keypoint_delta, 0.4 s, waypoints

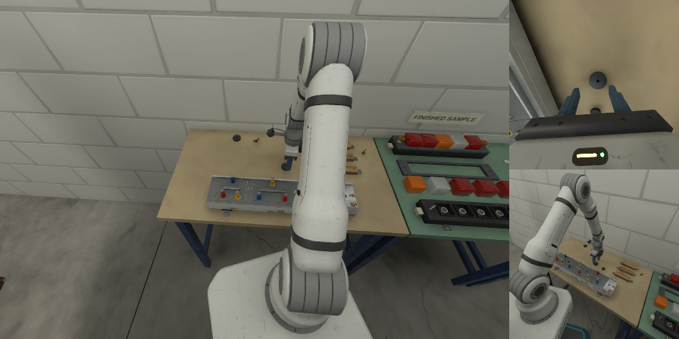R 144 698 592, 0 100 -1, 15 1 99, 55. Base. Head -15 52. Camera 747, 0 78 62, 100 0 0

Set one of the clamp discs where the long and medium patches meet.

R494515510506499500494499501 B500500500 E500500
